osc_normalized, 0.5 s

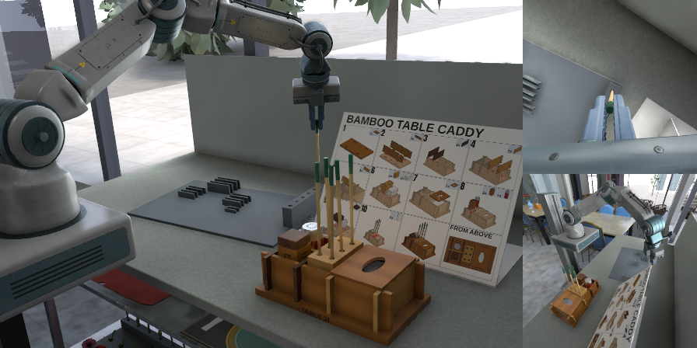R 746 -120 1024, 24 19 -95, 62 -78 0, 8. Base. Camera -325 -913 1345, 69 65 -32, 66 -75 -7

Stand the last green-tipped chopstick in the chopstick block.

[0.001, 0.000, 0.118, 0.000, 0.000, 0.000, 1.00, 0.000, 0.000, 0.000]
